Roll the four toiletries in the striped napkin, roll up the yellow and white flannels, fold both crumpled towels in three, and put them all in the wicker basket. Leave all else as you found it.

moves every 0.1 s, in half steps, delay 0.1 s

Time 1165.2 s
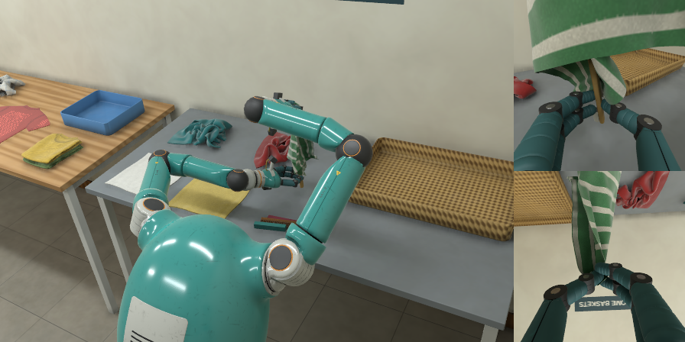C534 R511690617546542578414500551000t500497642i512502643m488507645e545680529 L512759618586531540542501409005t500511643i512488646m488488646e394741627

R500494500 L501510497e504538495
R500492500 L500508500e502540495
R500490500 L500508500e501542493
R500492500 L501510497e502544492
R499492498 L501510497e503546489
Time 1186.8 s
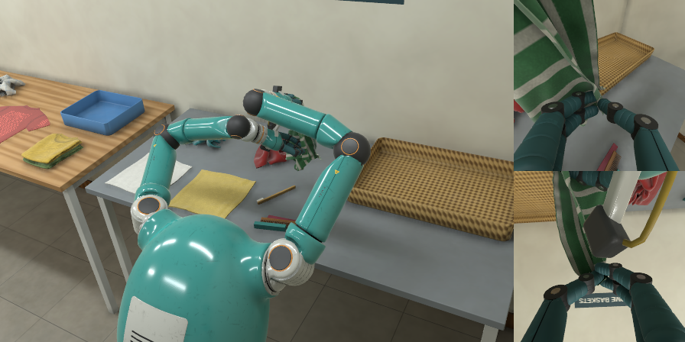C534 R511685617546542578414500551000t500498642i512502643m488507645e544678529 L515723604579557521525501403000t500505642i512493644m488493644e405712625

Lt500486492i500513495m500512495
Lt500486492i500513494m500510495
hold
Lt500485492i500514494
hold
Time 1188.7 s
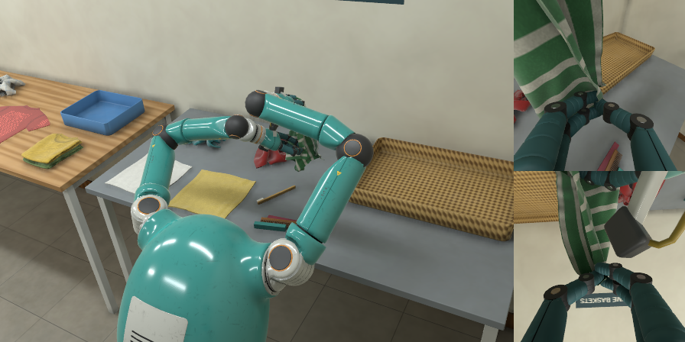C534 R514685615546542578414500551000t500498642i512502643m488507645e547679527 L513724606579557521525500403000t500501642i512494645m488498644e402713625

R532508476 L475504516
R532510476 L473502517
R531512477498500501500 L469498519
R529514478495500503500 L468494520
R524516478493500504500 L467490523
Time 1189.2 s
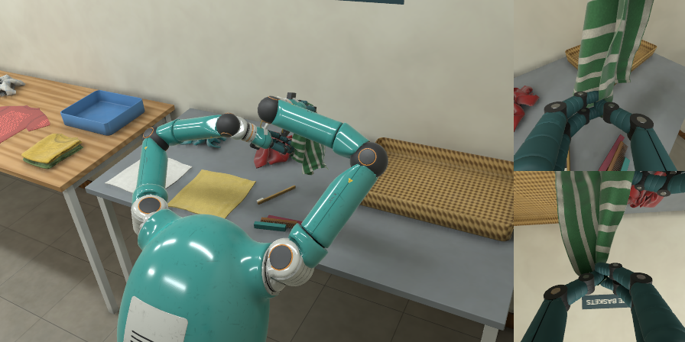C534 R522688608546543578414500551000t500498642i512502643m488507645e555682520 L505724610579558520525500403000t500501642i512494645m488498644e393714625

R522520481491500505500 L467486523
R518524483491500505500 L471482522
R515526485491500505500e515506481 L473480521e468488492
R514528488491500505500 L475474521
R512530489491500505500 L477470517
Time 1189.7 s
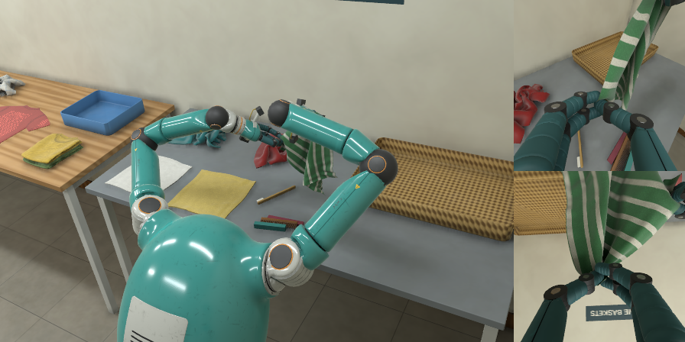C534 R527695604543551574414500550000t500498642i512502643m488507645e559685515 L497719616579558520525500403000t500501642i512494645m488498644e384712623

R510532490491500505500 L481468515
R509534491489500506500 L484466516500498500500
R507534492489500506500 L484464516
R507532492491500505500 L485464515
R506526494494500506500 L488470511
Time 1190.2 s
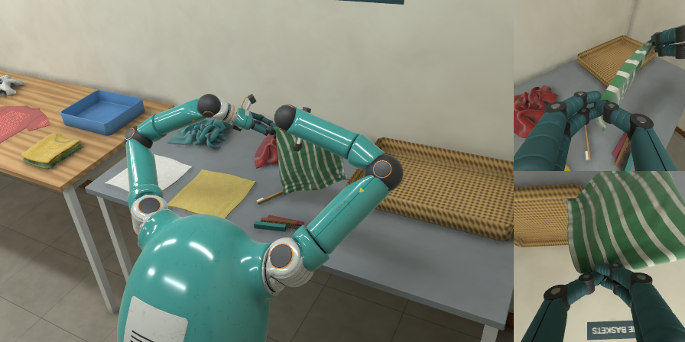C534 R529704601541559570414500550000t500498642i512502643m488508645e562688514 L493709620579557521526500403000t500501642i512494645m488498644e381710622

R505520497496500505500 L490480507
R504510498496500502500 L496490505
hold
hold
L498500501
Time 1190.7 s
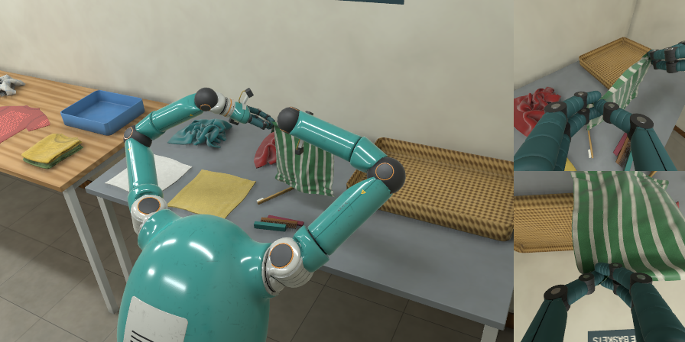C534 R530706601539562568413500550000t500498642i512502643m488508645e563689514 L492707621579558521526500403000t500501642i512494645m488498644e381709622

hold
hold
hold
hold
hold
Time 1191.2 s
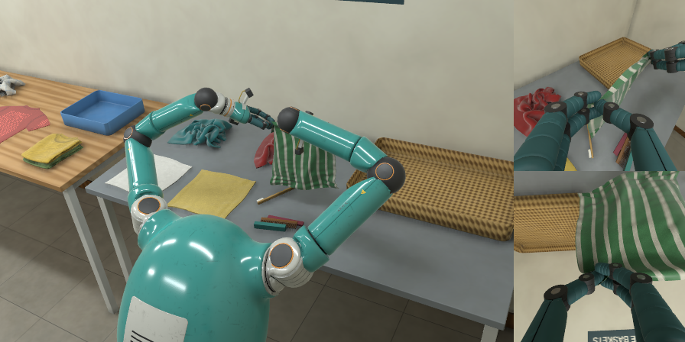C534 R530706601539562568413500550000t500498642i512502643m488508645e563689514 L492707621579557521526500403000t500501642i512494645m488498644e381709622

hold
hold
R498500501 L502500499
R495500503 L505500497
hold
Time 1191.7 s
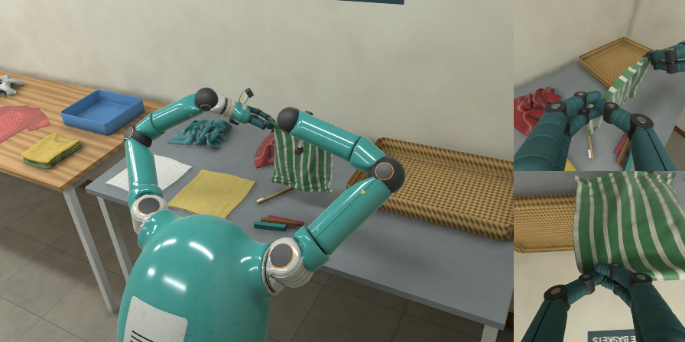C534 R529706601539562568413500550000t500498642i512502643m488508645e562689514 L492707621579557521526500403000t500501642i512494645m488498644e382709622

R498500501
hold
hold
hold
B499497500
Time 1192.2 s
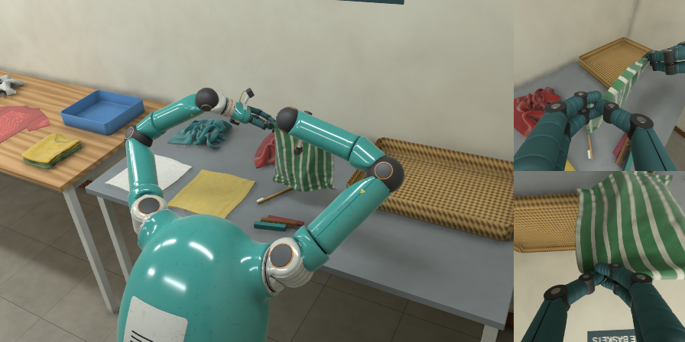C534 R529706601539562568414500550000t500498642i512502643m488508645e562689514 L492707621579557521526500403000t500501642i512494645m488498644e382709622

B497491500
B494486500
B492481500
B491477500
B490473500
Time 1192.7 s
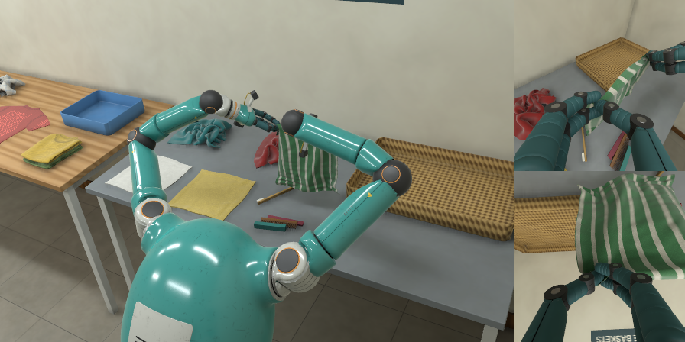C534 R534706594540562568414500550000t500498642i512502643m488508645e568689508 L497707614579557521526500403000t500501642i512494645m488498644e387709615

L502500499 B489469500
B487466500
B486465500
B486464500
B486463500
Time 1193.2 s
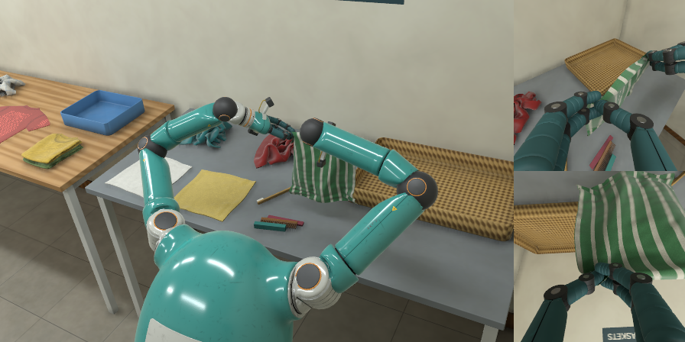C534 R546706579540562568414500550000t500498642i512502643m488508645e580689492 L510706599579557521526500403000t500501642i512494645m488498644e399709600

B486463500
B486464500
B487466500
B488468500
B489471500
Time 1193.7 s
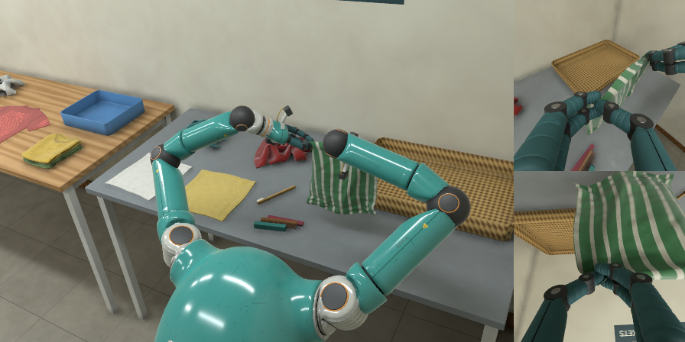C534 R559706563539562568414500550000t500498642i512502643m488508645e592689476 L522706583579557521526500403000t500501642i512494645m488498644e412709584

B490474500
B491478500
B493483500
B495488500
B497493500
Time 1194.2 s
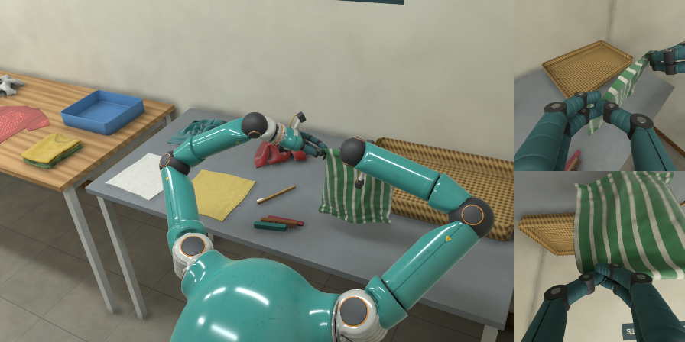C534 R566706553539562568413500550000t500498642i512502643m488508645e600689467 L530706574579557521526500403000t500501642i512494645m488498644e419709575

hold
hold
hold
hold
hold
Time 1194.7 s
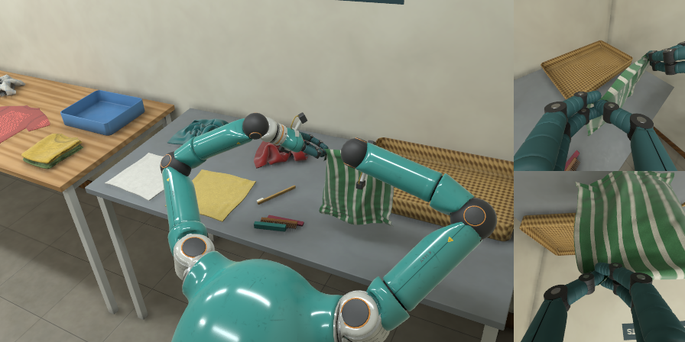C534 R566706553539562568413500550000t500498642i512502643m488508645e600689467 L530707573579557521526500403000t500501642i512494645m488498644e419709574

hold
hold
hold
hold
hold
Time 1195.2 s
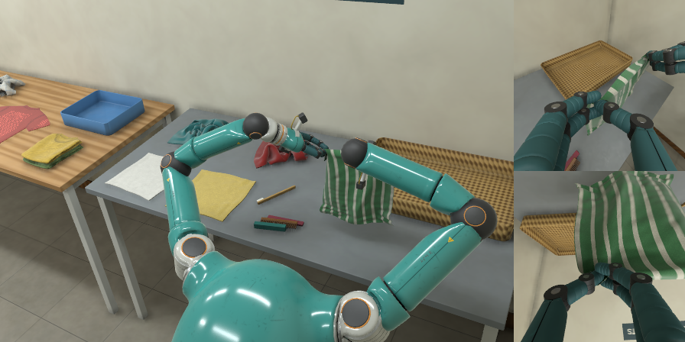C534 R566706553539562568414500550000t500498642i512502643m488508645e600689467 L530707573579557521526500403000t500501642i512494645m488498644e419709574

hold
hold
hold
hold
hold
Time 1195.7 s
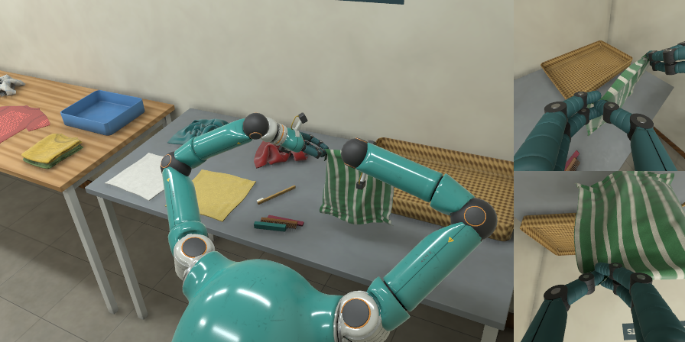C534 R566706553539562568414500550000t500498642i512502643m488508645e600689467 L530707573579557521526500403000t500501642i512494645m488498644e419709574

hold
hold
hold
hold
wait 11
R506500511 L506500511
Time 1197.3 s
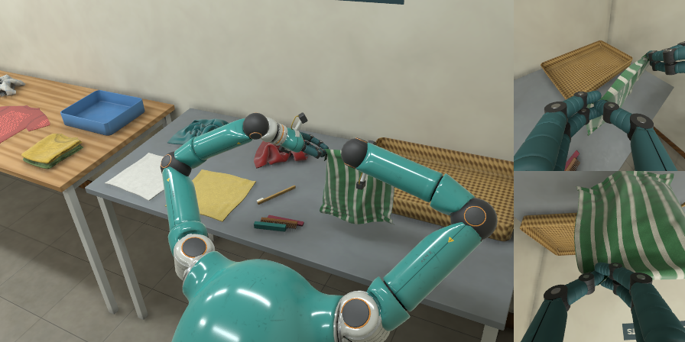C534 R567706553539562568413500550000t500498642i512502643m488508645e600689467 L530706573579557521526500403000t500501642i512494645m488498644e419709574

R511500524 L511500524
R518502538 L518502538499500503500
R523502547 L521500548
R525500550 L525500550
R523500551 L524500553501500502500
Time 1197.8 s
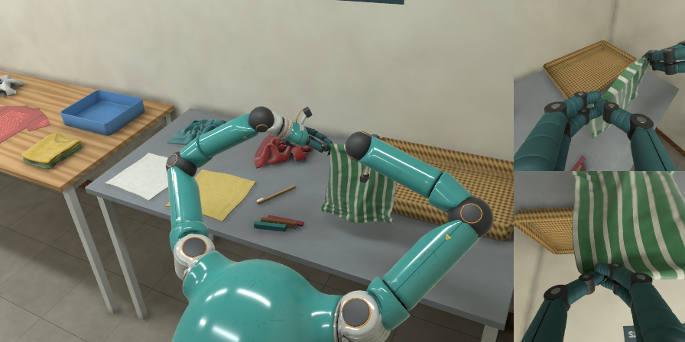C534 R571707563539562568414500550000t500498642i512502643m488508645e599691471 L535707583578559521526500403000t500501642i512494645m488498644e425710576

R523500551 L524500553499500503500
R525500550 L523500551
R525500550e490502519 L525500550
R525500550 L526500552501500502500
R523498551 L524498553
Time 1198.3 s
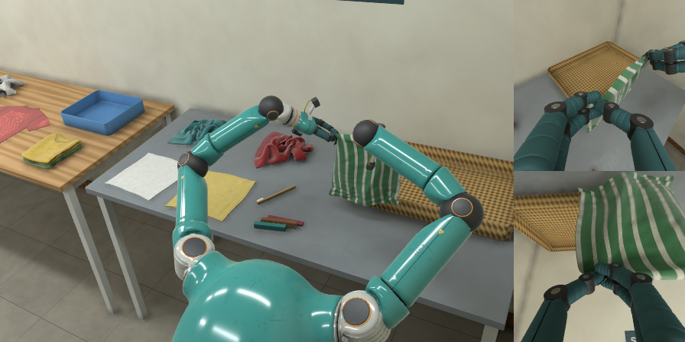C534 R578707577540562568414500550000t500498642i512502643m488508645e596692478 L542707597577560520525500403000t500501642i512494645m488498644e434711577

R525504550 L523500551499500503500
R521506543 L519504544
R515508533 L515508533
R508514519 L508514519
R504518507 L502520508
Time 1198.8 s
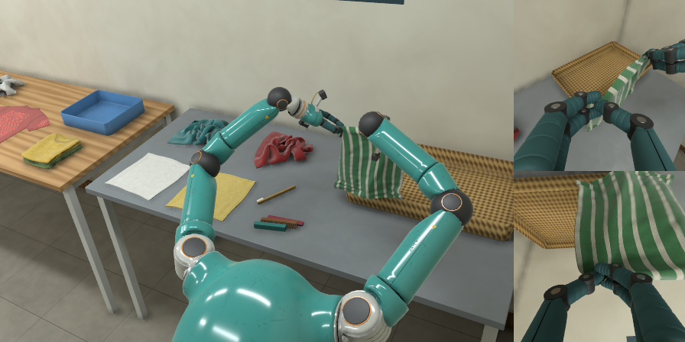C534 R583710587540562568414500550000t500498642i512502643m488508645e594695484 L547709607576562519525500403000t500501642i512494645m488498644e441712577

R500522500 L500522500501498502500
R498524496 L498522496
R497526495499500503500 L497524495499500503500
R496524493497500504500 L496526493
R495524491496500502500 L495524491499500503500
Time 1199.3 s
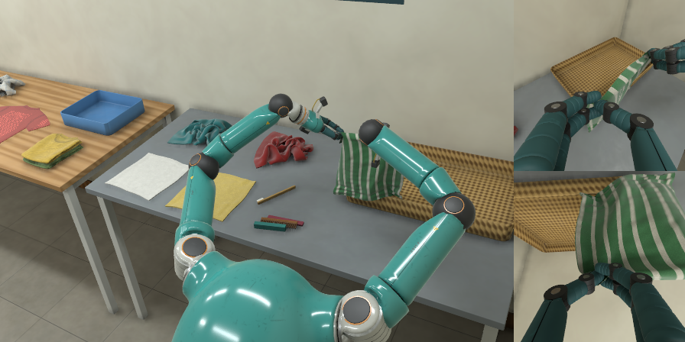C534 R582715586539563567414500550000t500498642i512502643m488508645e596698483 L546715606575563520525500403000t500501642i512494645m488498644e439715578

R493526488496500502500 L493526488500500504500
R491530484495500503500e505500493 L491530484498500505500
R487534480493500504500 L489534479497500506500e482502501
R485534476493500504500 L485536476498500508500
R486538474493500504500 L484536475498500508500
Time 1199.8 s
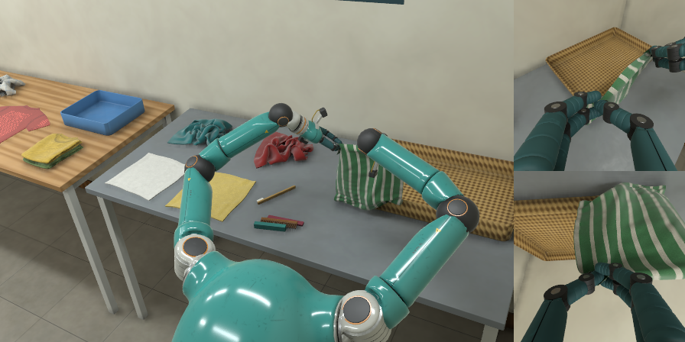C534 R579724581537567564414500550000t500498642i512502643m488508645e598699481 L543723602572567519526500403000t500501642i512494645m488498644e435716578

R486540474493500504500 L485540472498500508500
R485538472493500504500 L485538472498500505500
R485538472493500504500 L485538472497500506500
R483538473493500504500 L485538472498500508500
R483538473493500504500 L484538470498502508500
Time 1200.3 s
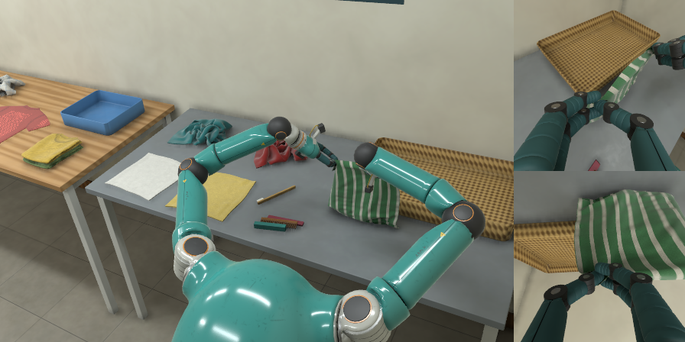C534 R575734574535572560413500550000t500498642i512502643m488508645e601702479 L539734594567572518526500403000t500501642i512494645m488498644e430719578

R484540470491500505500 L484538470498502508500
R482540467491500505500 L481540469496500509500
R480540468491500505500 L482540467497500511500
R480540468491500505500 L481540465499500510500
R482542467491500505500 L482542467499500510500
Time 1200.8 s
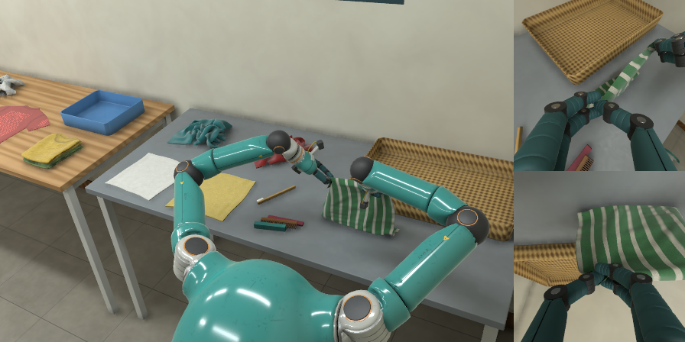C534 R570745565532577555413500550000t500498642i512502643m488508645e603705478 L534745585561577516525500403000t500501642i512494645m488498644e426721578

R482540467491500505500 L482542467497500511500
R480540468489500506500e504504495 L482540467496500509500
R480542468489500506500e503502496 L479540466496500509500
R480540468491500505500 L479540466497500511500
R481540465491500505500 L482538467497500511500e496502500
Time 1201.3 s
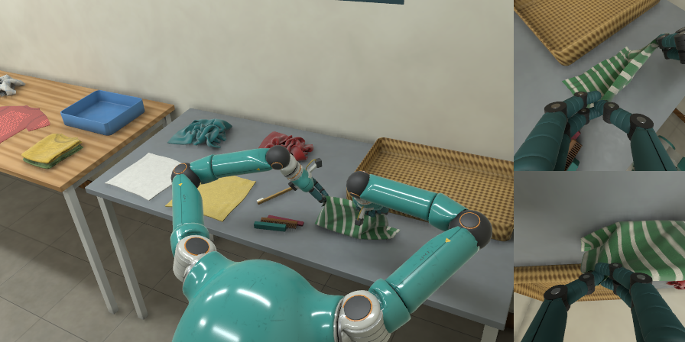C534 R564756556528583548413500550000t500498642i512502643m488508645e604706477 L528756576554583514526500403000t500501642i512494645m488498644e424723578

R482538467491500505500 L484538466497500511500e498502501
R483536468491500505500 L482536467499500510500e498502501
R481536469489500506500 L483536468498502508500e500504500
R481534469489500506500 L483534468496500509500
R482532471491500505500 L483532468497500511500
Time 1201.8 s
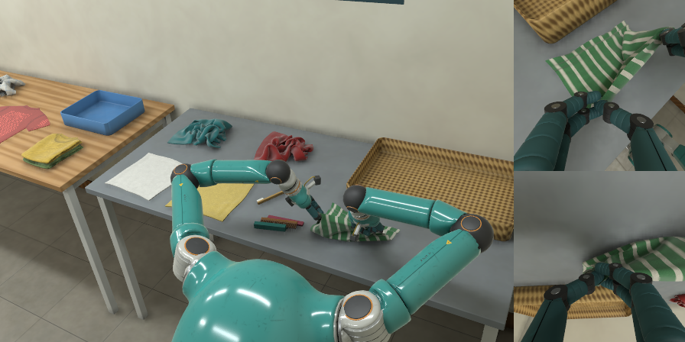C534 R559766547524588541413500550000t500498642i512502643m488508645e605709477 L523766567547588512526500403000t500501642i512494645m488498644e424724578

R487526475493500504500 L487526475498500508500
R490520482495500503500 L490520482498500505500
R495510491 L495510491
R498502496
L500500500
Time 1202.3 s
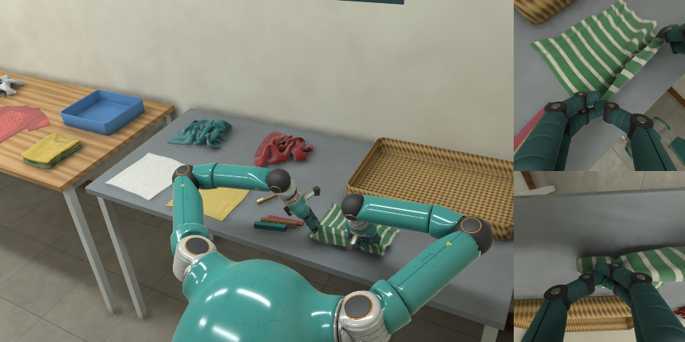C534 R557770543522590538413500550000t500498642i512502643m488508645e606711477 L521770563543590512526500403000t500501642i512494645m488498644e425725579

hold
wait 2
R497504495 L497504495499500503500
R492510489498500501500 L493508488
R487516480496500502500 L490514481497500504500
R484518475495500503500 L486518478498500505500
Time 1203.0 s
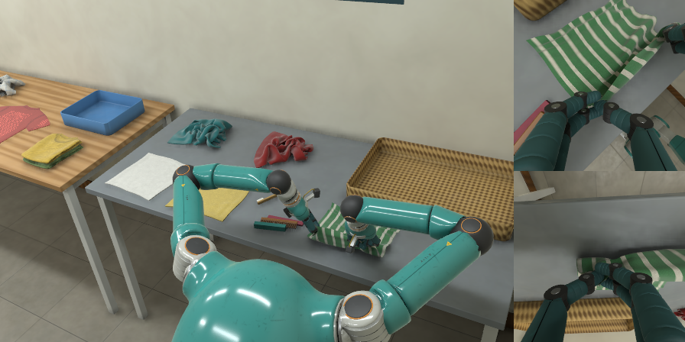C534 R555772540521590537413500550000t500498642i512502643m488508645e606712477 L519772561541591511526500403000t500501642i512494645m488498644e425725579

R485520472495502503500 L486520474498500505500
R485520472493502504500 L486520474497500506500
R485520472493500504500 L486520474498500508500
R482520471496500505500 L486518474499502507500
R482520471497500504500 L485518472498500505500
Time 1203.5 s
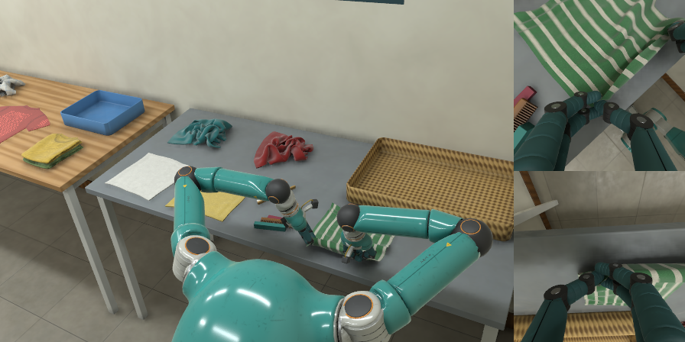C534 R551778533519593532414500551000t500498642i512502643m488508645e606714478 L515777554536593509525500403000t500501642i512494645m488498644e426726579

R483520473495500503500 L483518473497500504500
R488516477 L486516478497500504500
R491510484496500502500 L491512484
R496506493 L497506490
L498502496501500502500
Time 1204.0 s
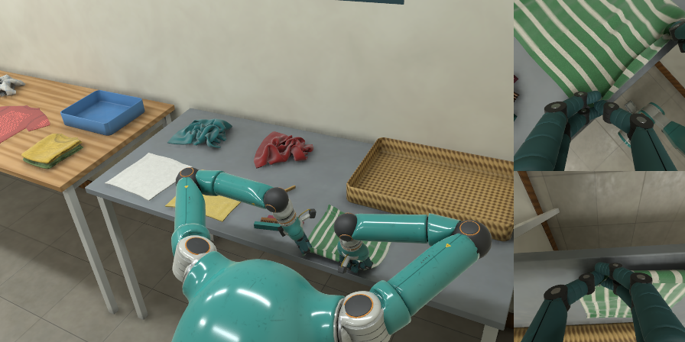C534 R548781527517594529414499551000t500498642i512502643m488508645e606715479 L512780549533594508525499403000t500501642i512494645m488498644e427728579

R500500500
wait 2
R500500500t500510495i500493497m500488495 Lt500490494i500512495m500507497
R499500498t500498500i500504501m500498499 Lt500502500i500501499m500497500
Rt500489503i500510503m500505501 L499500498t500512503i500494501m500490502
R499500498t500488504i500510503m500506502 Lt500512504i500493502m500491503
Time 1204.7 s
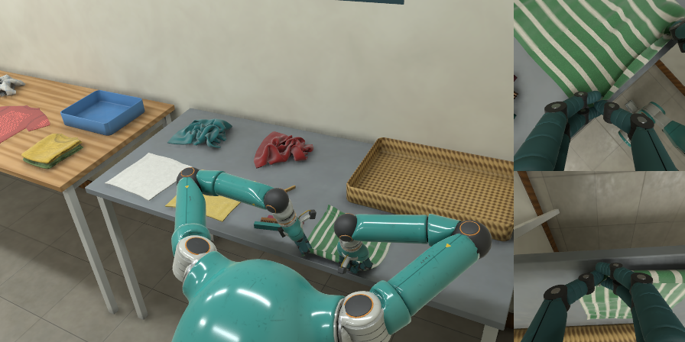C534 R548781527517594529414499551000t500495642i512505644m488508645e606715479 L512780548533594509525500403000t500503642i512493645m488495644e427728579

R499500498t500484503i500511502m500510501 L499500498t500518504i500488502m500488503
R499496498t500492502i500506501m500506501 L498496496t500509502i500493501m500494501
R498488496t500493500i500508500m500507500 L496488497t500508500i500492500m500492500
R497480495t500497500i500505500m500503500 L495480498t500502500i500497500m500496500e496482497
R500470496t500495500i500507500m500506500e496478493 L494472501t500505500i500494500m500492500e490476499
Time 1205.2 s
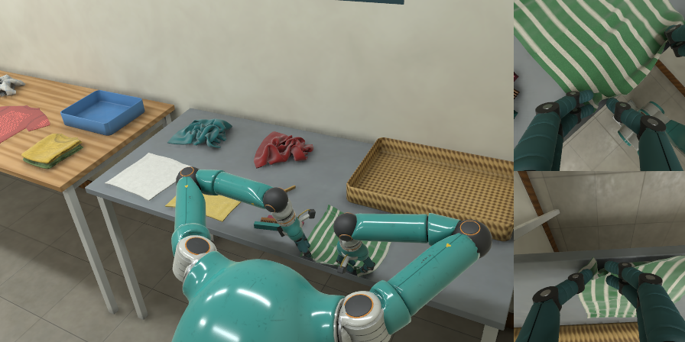C534 R547779526517594530414499551021t500480646i512518646m488518647e606714478 L511778548533594509525500403021t500520646i512482647m488483646e427726579

R504464495499498498500t500497500i500504500m500503500e500470487 L492466507t500503500i500497500m500495500
R508466498496488497500t500496500i500505500m500505500 L489464517499500503500t500504500i500495500m500495500
R511478499492478498500t500497500 L483472527497498506500m500497500
R513482502492470498500t500497500i500503500m500503500 L482474537497496506500t500503500i500497500m500497500
R513484502491468496500t500497500i500503500m500503500 L481476544498496508500t500503500i500498500m500497500
